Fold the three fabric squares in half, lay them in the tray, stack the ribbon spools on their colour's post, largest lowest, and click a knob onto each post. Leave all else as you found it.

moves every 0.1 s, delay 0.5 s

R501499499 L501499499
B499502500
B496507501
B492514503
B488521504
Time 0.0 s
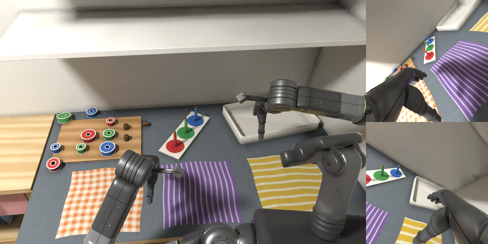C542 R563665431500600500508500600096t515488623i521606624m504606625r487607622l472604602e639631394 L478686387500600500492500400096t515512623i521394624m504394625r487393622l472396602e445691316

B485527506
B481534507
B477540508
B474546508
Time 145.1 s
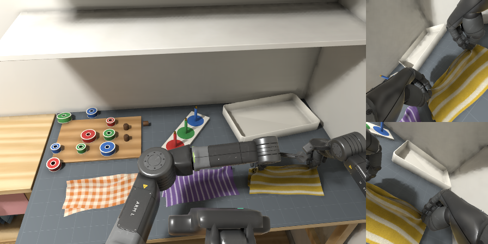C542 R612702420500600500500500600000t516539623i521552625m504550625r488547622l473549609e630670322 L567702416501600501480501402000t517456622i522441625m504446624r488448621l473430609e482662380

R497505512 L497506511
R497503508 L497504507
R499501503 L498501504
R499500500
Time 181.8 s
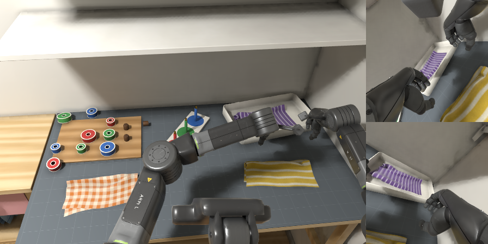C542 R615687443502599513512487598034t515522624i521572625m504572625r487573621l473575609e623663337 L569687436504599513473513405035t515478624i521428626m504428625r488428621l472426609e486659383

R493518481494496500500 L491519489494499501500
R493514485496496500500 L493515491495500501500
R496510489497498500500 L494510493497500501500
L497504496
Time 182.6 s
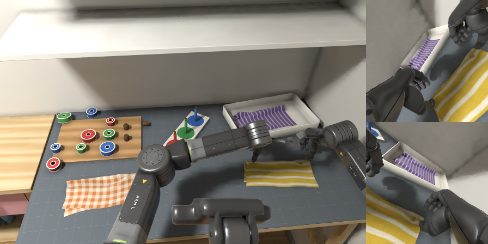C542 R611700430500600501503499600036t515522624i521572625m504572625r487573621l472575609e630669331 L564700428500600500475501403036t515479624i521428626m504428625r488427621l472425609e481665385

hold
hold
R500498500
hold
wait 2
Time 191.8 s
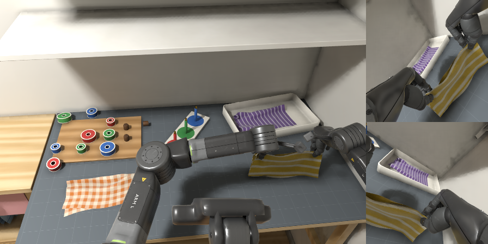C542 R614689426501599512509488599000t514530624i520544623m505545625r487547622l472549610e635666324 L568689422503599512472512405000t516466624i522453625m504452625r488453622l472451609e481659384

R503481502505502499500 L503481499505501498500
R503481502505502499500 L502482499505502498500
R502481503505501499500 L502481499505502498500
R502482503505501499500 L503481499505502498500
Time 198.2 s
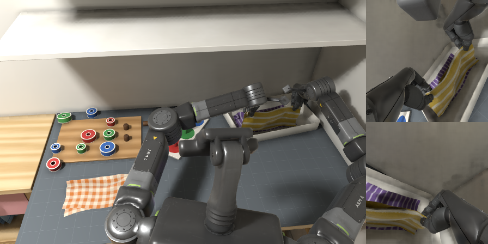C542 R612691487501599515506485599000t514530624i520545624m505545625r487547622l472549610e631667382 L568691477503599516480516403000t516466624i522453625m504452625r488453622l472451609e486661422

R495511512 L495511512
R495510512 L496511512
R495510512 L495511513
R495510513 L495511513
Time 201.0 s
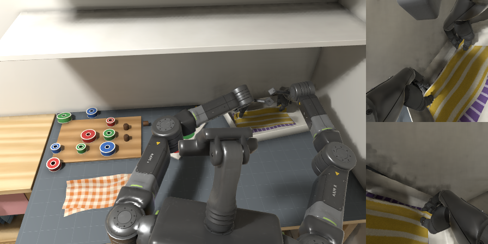C542 R608706505501599514506486599023t515527624i521564626m504565626r487567623l471569610e613672396 L563706494503599514480514403022t515473624i522436626m504436625r487436622l471432610e488671423

hold
Lr500499500
hold
hold
Lr500498500
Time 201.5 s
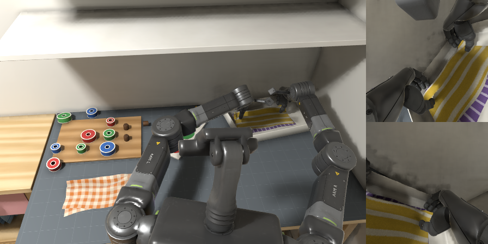C542 R608706505501599514506486599032t515523624i521571626m504571626r488571622l473572610e613672396 L563706494503599514481515403032t515477624i521429625m504430625r488430621l472427609e488671423

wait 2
R499492498 L499492499r500498501
R500484497 L499484499
R500472496 L499473499
R499465493 L498467497r500501500e506478496
R497462489 L497464494e501473495
R495463484i500499500 L495464489501500500500e496475497
R494467480501501499500 L493467484501501499500e489482500
R491469478502501499500 L491469481502501499500
R487475474 L487474478
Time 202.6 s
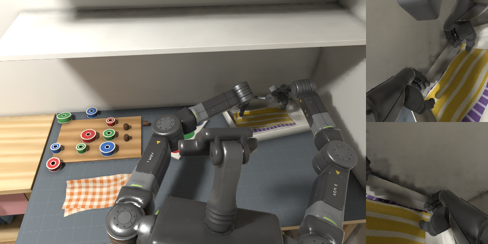C542 R608700504501599514506486599032t515523624i521571626m504571626r488571622l473572610e613668395 L563700494503599514481514403032t515477624i521429625m504430625r488428622l472427609e489666422

R483481471501501500500 L482480476501502500500
R478489471 L475488477
R474493473500501500500 L470493480500502500500
R470496475 L467496482499502500500
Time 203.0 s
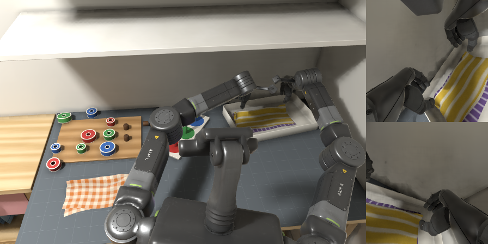C542 R607687499502599515507485599032t515523624i521570626m504571626r488571622l473572610e619663391 L562687490504599515480516403032t515477624i521429625m504430625r488429622l472427609e484657422

R468497476499501500500 L466497484
R467497478 L465498486499502501500
R466497480499501501500 L465498487
R466498481499501500500 L464498489499502500500
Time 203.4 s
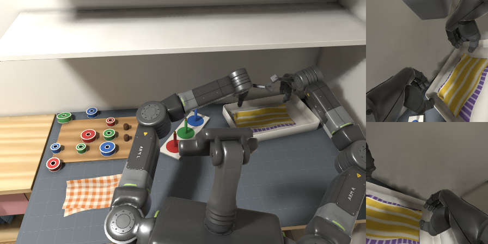C542 R600681489502599517508483598032t515523624i521570626m504571626r488571622l473572610e626661386 L555681482504598517478517404032t515477624i521429625m504430625r488429622l472427609e472655423

R465498482499501500500 L464498489
R464498483 L464499491499501500500
R464498484499501500500 L464499491499501501500
R465499485 L464499492498502501500
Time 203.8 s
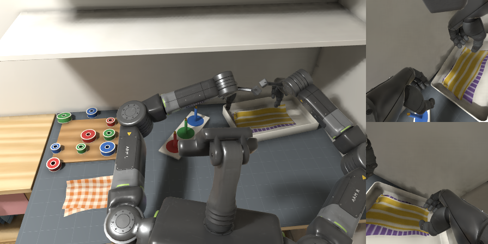C542 R589680480502599517509483598032t515523624i521570626m504571626r488571622l473572610e627660384 L542680476504599517476517404032t515477624i521429625m504430625r488429622l472427609e458656424

R465499486 L464498492
R464498486499500500500 L464498494
R465498487498500500500 L465498494499501500500e470502488
R471498489 L472499495
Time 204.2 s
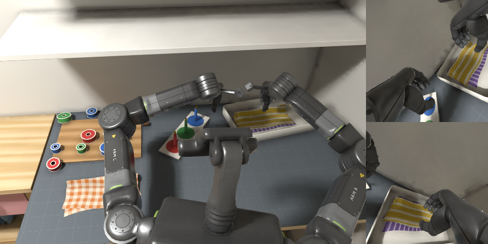C542 R575680474502599516510484598032t515523624i521570626m504571626r488571622l473572610e624658387 L529680473505599516474517405032t515477624i521429625m504430625r488429622l472427609e444658422

R480499492 L480499496499501501500
R491499496 L491499498
hold
R501499499500501501500
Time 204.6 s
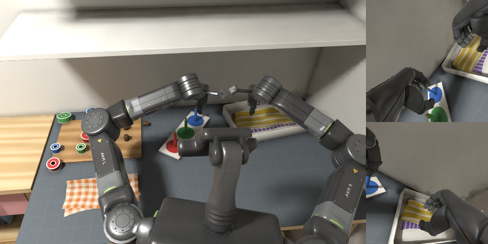C542 R562680469502599515511485598032t515523624i521570626m504571626r488571622l473572610e618656390 L515680470504599514473515405032t515477624i521429625m504430625r488429622l472427609e432660418

hold
hold
hold
hold
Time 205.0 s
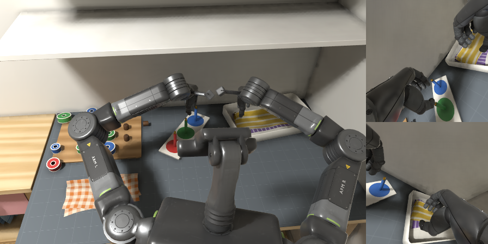C542 R555679466503599514511486598032t515523624i521570626m504571626r488571622l473572610e615655392 L508680469504599513471514405032t515477624i521429625m504430625r488429622l472427609e428660416

hold
R502500499 L501498499
L502498499
hold
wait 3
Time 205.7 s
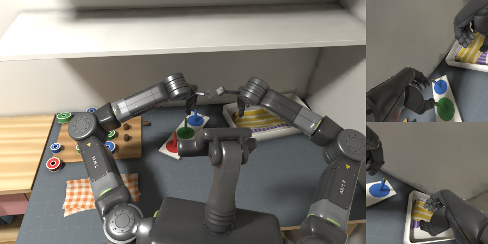C542 R555680466502599513512486598032t515523624i521570626m504571626r488571622l473572610e615655392 L508680469504599513471514405032t515477624i521429625m504430625r488429622l472427609e428660416

B496504501
B490511504
B481519507
R496496497 L496497497500500499500 B474526511
B467533513
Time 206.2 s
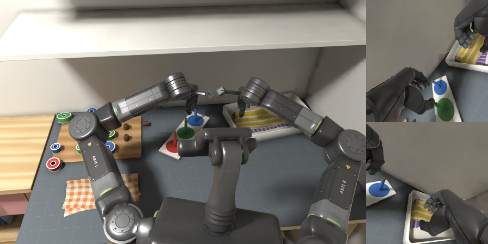C542 R555680466502599513512486598032t515523624i521570626m504571626r488571622l473572610e615655392 L509680469504599513472514405032t515477624i521429625m504430625r488429622l472427609e428660416

B461539515
B456544517
B453547518
B451550519
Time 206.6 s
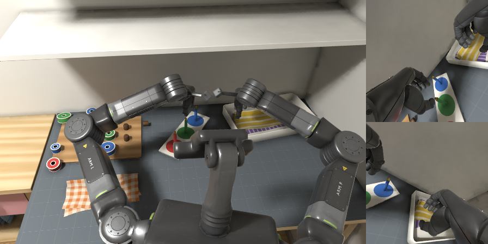C542 R548680463501599513511487598032t515523624i521570626m504571626r488571622l473572610e606655388 L501680466503599513473513405032t515477624i521429625m504430625r488429622l472427609e418660409

B450550520
B449551520
B451549519
B454546518
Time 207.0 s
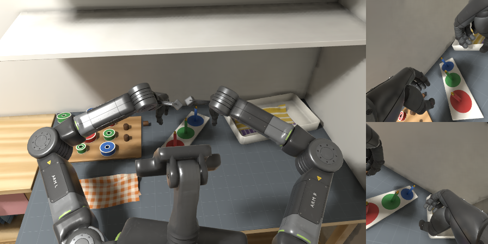C542 R521680451501599514506486599032t515523624i521570626m504571626r488571622l473572610e582655378 L475679451503599513477513404032t515477624i521429625m504430625r488429622l472427609e393660390

B458541517
B463536514
B470531511
B477524509
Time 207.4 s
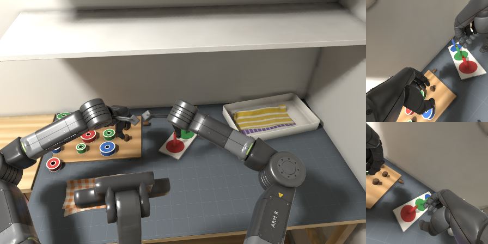C542 R489680434500599514501486599032t515523624i521570626m504571626r488571622l473572610e554655365 L442680432503599513483513402032t515477624i521429625m504430625r488429622l472427609e365660367

B484516507
B492508504
hold
hold
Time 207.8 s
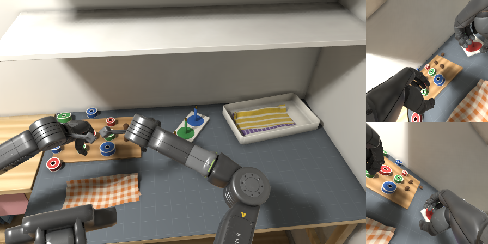C542 R464680420500599514496486599032t515523624i521570626m504571626r488571622l473572610e534655354 L418679415502599513487514402032t515477624i521429625m504430625r488429622l472427609e345660348

hold
hold
R499503497499500500500i500501500l500501500 L499504498499500500500i500501500m500501500r500501500l500501500
R500512498497500500500t500498500i500502500m500502500r500502500l500503500 L500512500497500500500t500498500i500502500
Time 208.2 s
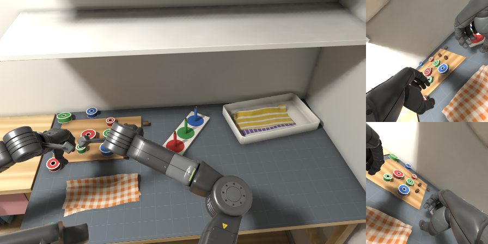C542 R456680414500599514495486599032t515523624i521570626m504571626r488571622l473572610e528655351 L409679409502599513489514402032t515477624i521429625m504430625r488429622l472427609e340660343

R500522498494500500500 L500522502494500501500t501493499i500504499m500502500
R499527498493499500500 L500527502493500501500t500499500i500501500m501500500
R499529497493499499500 L500530502493500501500m500500501
R499531497494499499500 L499530501494500501500
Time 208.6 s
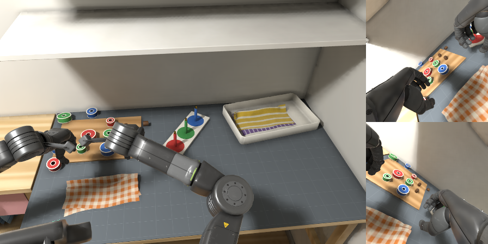C542 R456680415500599514495486599032t515523624i521570626m504571626r488571622l473572610e528655352 L410680410502599513488513402032t515477624i521429625m504430625r488429622l472427609e340660343

R500530498496500500500 L500530500496500501500
R500531498497500500500 L500531500i500499500m500500499e499512501
R500531499 L501531500499500500500
R500530499 L500530499
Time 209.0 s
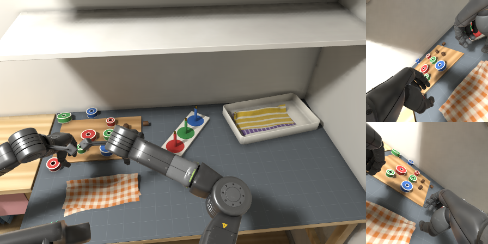C542 R456688414500600506494494600036t515521624i521572626m504572626r488573622l473575610e528659353 L409688410501600506488506401027t515474624i520432625m504431625r488430622l472428609e340664344

R501523499 L500524499
R501516499 L500516499
R501508499 L500507499
hold
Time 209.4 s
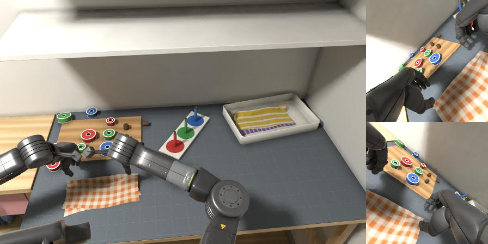C542 R455700413500600501494500600036t515521624i521572626m504572626r488573622l473575610e528665354 L409700411500600501488501401029t515475624i521431625m504431625r488430622l472428609e340669345

L501500499
hold
hold
hold
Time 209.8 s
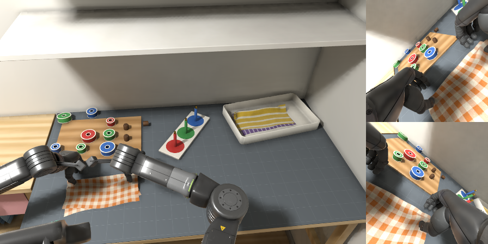C542 R455709414500600500494500600036t515521624i521572626m504572626r488573622l473575610e529669354 L409709411500600500488500401030t515475624i521430625m504431625r488430622l472428609e339673344

hold
R500499499 L500499499
R500500499 L500500499
R500501499 L500501499
R501502499 L501501499
R501502499 L501501499
R501502499
L501501497
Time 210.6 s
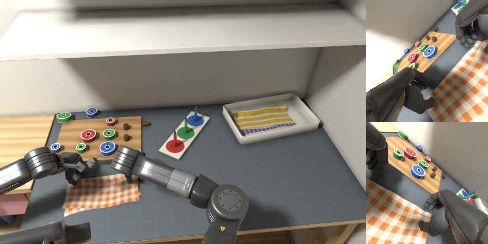C542 R455710414500600500494500600036t515521624i521572626m504572626r488573622l473575610e528669354 L409710411500600500488500401030t515475624i521430625m504431625r488430622l472428609e339673344

L501501495t500501501
L501501493
L501501493t501503501
L501501492t501505501
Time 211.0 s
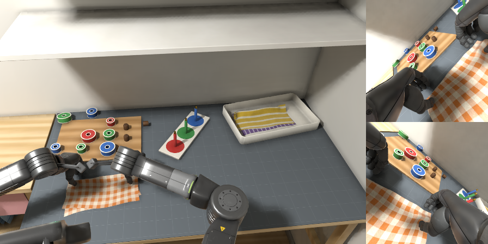C542 R455710413500600500494500600035t515522624i521572626m504572626r488573622l473575610e529669354 L409710411500600500488500401030t515475624i521430625m504431625r488430622l472428609e339673344

L501501492
L500500492t502507501
L500501492
R501501499 L500501492t502508501
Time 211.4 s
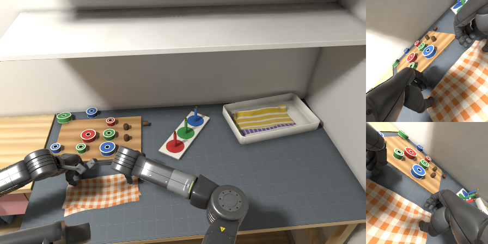C542 R455710413500600500494500600035t515522624i521572626m504572626r488573622l473575610e528669354 L409710409500600501488501401026t514472624i521430625m504431625r488430622l472428609e338673344

L501501493
Lt501507501
hold
hold
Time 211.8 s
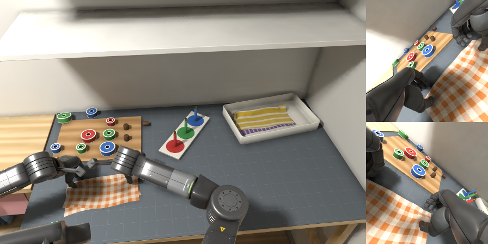C542 R455710413500600500494500600035t515522624i521572626m504572626r488573622l473575610e528669354 L409710407500600501488501401028t515473624i521430625m504431625r488430622l472428609e337674343

Rt500502500i500496499m500496499r500497500l500499500 L500501497t500501501i500503500m500502500r500504500l500503500
Rt500505500i500494499m500494499r500495500l500497500 Lt500497500i500505500m500504500r500506500l500505500
Ri500495500r500495500l500496500 L500501496t500496500i500505500m500504500r500506500l500505500
Rt500505500i500496500m500495500r500495500 L500501496t500496500i500505500m500504500r500506499l500505500
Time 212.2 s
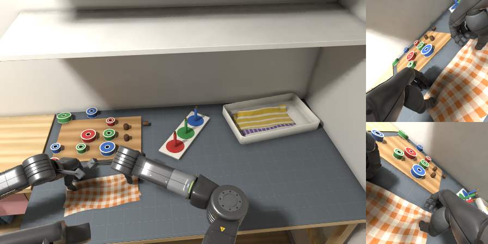C542 R455710413500600500494500600035t515522624i521572626m504572626r488573622l473575610e528669354 L409710405500600501488501401030t515475624i521430625m504431625r488430622l472428609e337674343

Rt500505500i500496500m500496500r500495500l500496500 L500501496i500505500m500504500r500506499l500505500
Rt500506500i500496500m500496500r500495500l500495500 L500501497t500497500i500505500m500504500r500506500l500506500
Rt500502499i500496500m500496500r500495500l500495500 L500501497t500497500i500505500m500504500l500506500
R501502500t500501499i500496500m500496500r500495500l500494500 L500501497t500497500i500506500m500504500r500505500l500506500
Ri500496500m500496500r500495500l500494500 L500502497t500497500i500506500m500504500r500505500l500506500
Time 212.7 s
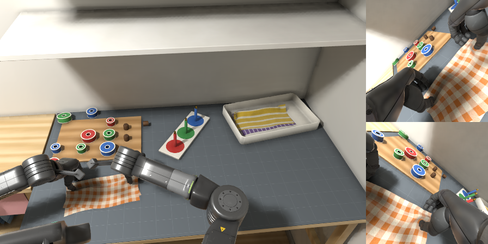C542 R455710413500600500494500600028t515523625i521566625m504567625r488568622l473572610e528669354 L409710404500600500488500401022t515472624i521435625m504435625r488436622l472433609e337674343

Ri500496500m500495500r500495500l500494500 L500502496t500496500i500506499m500504500r500505500l501506500
R500502499i500495500m500495500r500495500l500494500 Lt500496500i500507499m500505500r500505500l501506500
Ri500495500m500495500r500495500l500494500 Lt500496500i500507499m500505500r500506500l500506500
Ri500495500m500495500r500495500l500494499 L500502498t500496500i500506499m500505500
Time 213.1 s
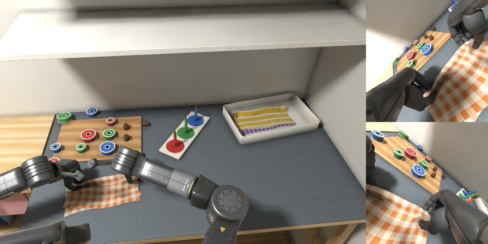C542 R455710413500600500494500600023t515523625i521561625m504562625r488561622l473566610e528669354 L409710403500600500488500401012t515468624i521442626m504440625r488443622l472440609e336674342

R501503500i500495500m500495500r500494500l500494499 Lt500495500i500506498m500506500
Ri500495499m500495500r500494500l500494500 Lt500494500m500504499
Ri500494499m500495500 Lt501497499i500503499m500503498
R501502499500500500500t501507499i500498499m500499499 Lt501491497i499506498m501505498
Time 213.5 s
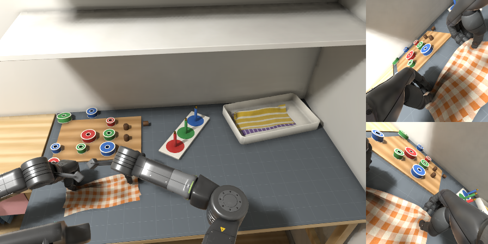C542 R455710413500600500494500600017t515523624i521556625m504556625r488555622l472558610e528669354 L409710403500600501488501401003t515464624i521447626m504444626r487449622l472448610e336674342

Rt501513498i499496499m500499499 L500502499t502486495i499510496m501506497
Rt502519496i499493497m501497498 L500502499t502483494i499511496m501506498
R501502500t502518496
Rm500496499
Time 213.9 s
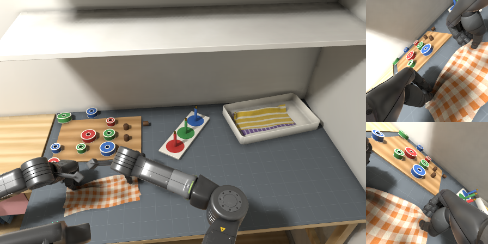C542 R455710413500600500494500600011t515523624i521549625m504550626r488548622l472550609e528670354 L410710403500600501488501401000t514463625i521449626m503447627r488453622l472451610e336674342

Rt501513497i499495498
Rt501513497
Rt501514497i499494498m500497499
R501500500i500493497 L501500498
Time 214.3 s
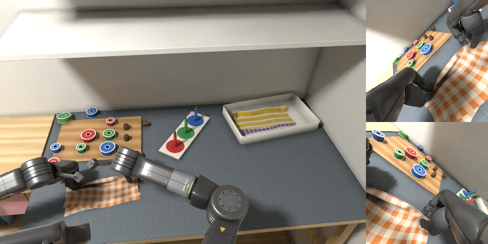C542 R455710413500600500493500600001t515530623i521545624m504547624r488547622l472549609e528670354 L409710403500600501488501401000t515462625i522450626m504448626r488453622l472451610e336674342

R502498500t502515496 L501498498
R502495499t502516496 L501495499
R501492498 L500492499
R501490497 L500489499
R500490497t501516495 L500489498
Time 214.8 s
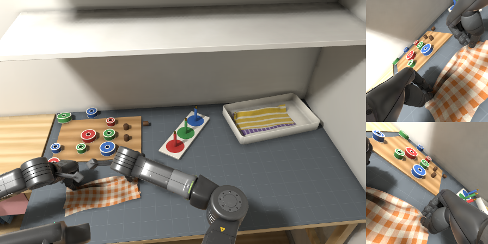C542 R455710413500600500493500600000t515531624i520545624m504546625r488547622l472549609e528669354 L409710403500600501488501401000t515462625i522450625m504448626r488453622l472451610e336674342

R501490497 L501489498
R501490498 L501490499
R501490498 L501490499
R501490497 L500490499
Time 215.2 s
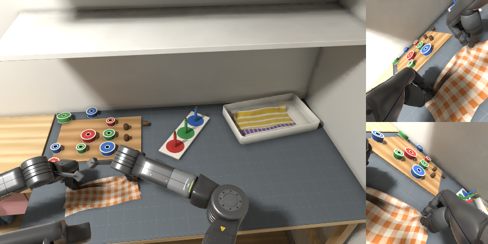C542 R455709413500600500494500600000t515531624i521545624m504546625r488547622l472549609e529668354 L409709403500600500488500401000t515462625i522450625m505450625r488453622l472451610e336673342

R500490496 L500490498
R500491496 L501491498
R501493497 L501493498
R501495498 L501495499
